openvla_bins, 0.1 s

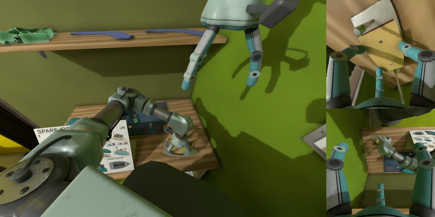R 116 -85 259, 1 71 70, -91 -29 31, 142, tips 0 -82 147, 71 41 147, -71 41 147. L 91 239 656, 1 71 70, 8 -70 71, 78, tips 0 51 147, 35 -26 146, -38 -27 146. Base. Camera 679, -1 -71 -70

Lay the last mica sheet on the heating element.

128 128 128 128 128 128 255 128 128 128 128 128 128 128 128 128 128 131 131 128 128 128 114 128 128 128 128 128 128 128 128 128 128 128 128
